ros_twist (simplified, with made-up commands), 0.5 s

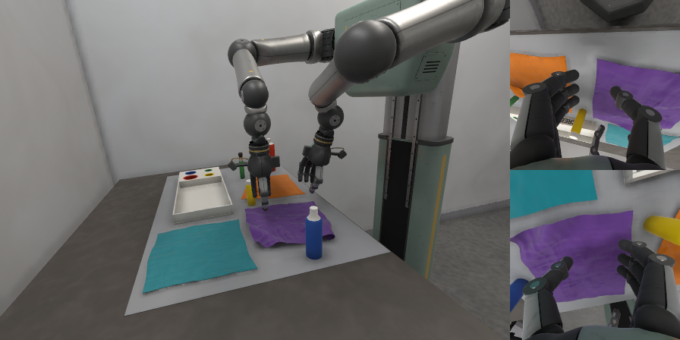R 484 -58 74, -3 -5 -100, -34 -94 5, 69, tips 0 -44 145, 23 43 147, 0 43 147, -23 43 147. L 299 -69 80, 15 -26 -96, 33 92 -20, 47, tips 0 33 145, 23 -32 147, 0 -32 147, -23 -32 147. Base. Camera 787 593 394, -38 -87 -30, -90 42 -8

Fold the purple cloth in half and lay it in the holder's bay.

right_twist: {linear: {x: 0.052, y: 0.028, z: -0.003}, angular: {x: 0.03, y: -0.01, z: -0.02}}
right_gripper: {position: 0.074}
right_thumb: {thumb_x: 0.000, thumb_y: 0.000, thumb_z: 0.000}
right_index: {index_x: 0.000, index_y: 0.000, index_z: 0.000}
right_middle: {middle_x: 0.000, middle_y: 0.000, middle_z: 0.000}
right_ring: {ring_x: 0.000, ring_y: 0.000, ring_z: 0.000}
left_twist: {linear: {x: 0.084, y: 0.150, z: -0.012}, angular: {x: 0.42, y: 0.25, z: -0.09}}
left_gripper: {position: 0.076}
left_thumb: {thumb_x: 0.000, thumb_y: 0.018, thumb_z: 0.000}
left_index: {index_x: 0.000, index_y: -0.017, index_z: 0.000}
left_middle: {middle_x: 0.000, middle_y: -0.017, middle_z: 0.000}
left_ring: {ring_x: 0.000, ring_y: -0.016, ring_z: 0.000}
cmd_vel: {linear: {x: 0.000, y: 0.000}, angular: {z: 0.000}}
